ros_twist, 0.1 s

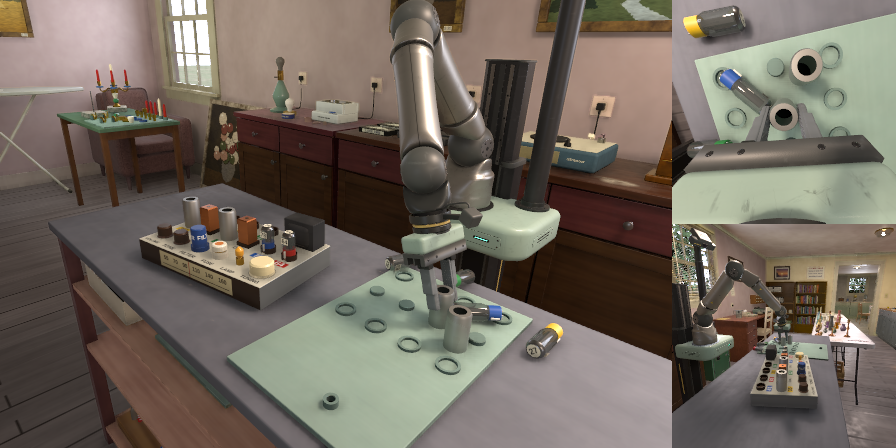R 518 233 61, 3 31 -95, 99 -11 0, 38. Base. Camera 1120 555 460, -67 -65 -37, -70 71 2

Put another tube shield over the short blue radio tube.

twist: {linear: {x: 0.003, y: -0.018, z: 0.150}, angular: {x: 0.00, y: 0.00, z: 0.00}}
gripper: {position: 0.000}
cmd_vel: {linear: {x: 0.000, y: 0.000}, angular: {z: 0.00}}
